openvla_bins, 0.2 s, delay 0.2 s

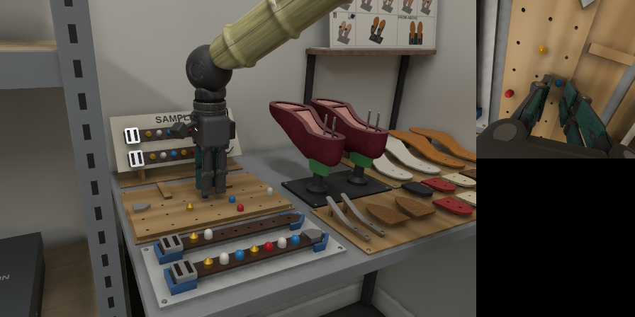R -57 50 707, -2 94 34, -42 -31 85, 24. Camera 325, 2 -94 -35

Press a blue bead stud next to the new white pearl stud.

128 129 129 128 128 128 54
